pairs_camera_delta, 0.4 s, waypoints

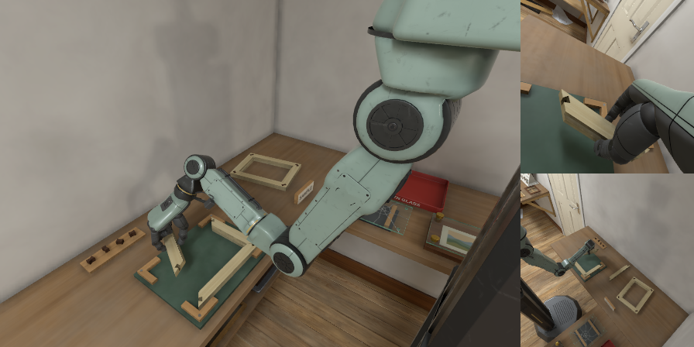R -271 214 845, -1 83 55, -88 25 -40, 19, tips 19 29 149, 20 80 150, 9 54 75, -13 51 67. Base. Camera 720, 1 -84 -54

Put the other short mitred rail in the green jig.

position x=+25 y=+56 z=-68 rotation rx=-0.4 ry=-19.3 rz=-12.8 grip=-15 thumb thumb_x=+1 thumb_y=+15 thumb_z=-3 index index_x=+2 index_y=-15 index_z=-4 middle middle_x=+0 middle_y=+0 middle_z=+0 ring ring_x=+0 ring_y=+0 ring_z=+0 | base forward=+0 left=+0 turn_left=+0.0
